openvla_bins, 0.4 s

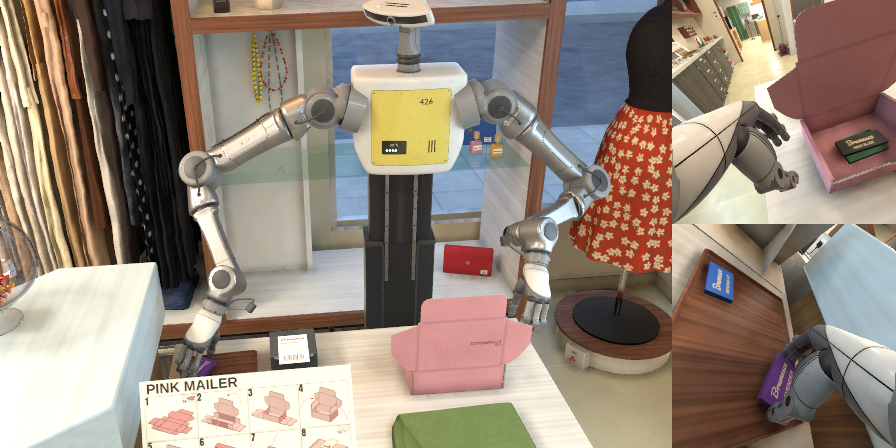R -351 370 1716, -18 86 48, -40 39 -83, 78, tips 11 4 134, 25 99 136, 7 99 135, -12 94 132. L 461 244 1686, -32 86 40, -14 -46 87, 49, tips 13 -18 134, 25 -84 135, 7 -84 135, -12 -85 132. Base. Camera 1118, -3 -89 -45

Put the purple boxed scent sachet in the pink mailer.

132 78 104 127 107 118 157 127 122 131 128 132 129 129 130 129 128 128 128 128 128 128 128 128 128 122 128 128 128 128 128 128 128 128 128 128 128 128 128 128 128
